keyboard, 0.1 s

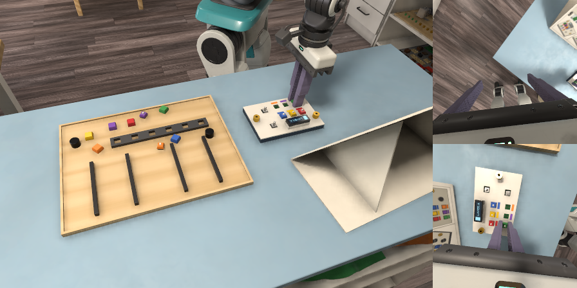R 218 522 604, 0 100 0, -32 0 95, 14. L 519 318 904, 0 100 0, -41 0 -91, 128. Base. Camera 552, 2 76 65, 100 -3 0

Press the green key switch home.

R> r6 x7
